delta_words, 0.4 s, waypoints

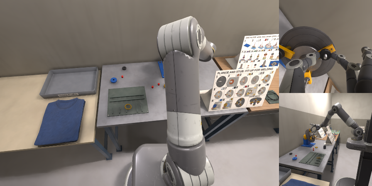R 310 521 810, -10 42 90, 48 -77 41, 33, tips 0 -30 175, 30 114 165, 0 26 177, -30 113 166. Base. Head 0 54. Camera 1692, 0 81 59, 100 0 0

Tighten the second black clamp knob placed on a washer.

R right 1 down 1 near 1 tipnear 5 cw 20 tipleft 42 close 15t500514496i500487508m500480494r500492505 B500500500
